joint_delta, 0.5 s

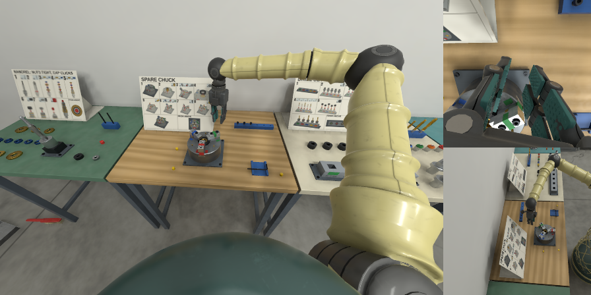R joints 116 41 66 100 -72 -81 90, 762 -177 995, 0 0 -100, -59 -81 0, 29. Torso joints 576. Base. Head -15 45. Camera 129 -21 1427, 68 -18 -71, -26 -97 0

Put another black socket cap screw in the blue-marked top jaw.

R460544486427467507262503 B500500500 E501500
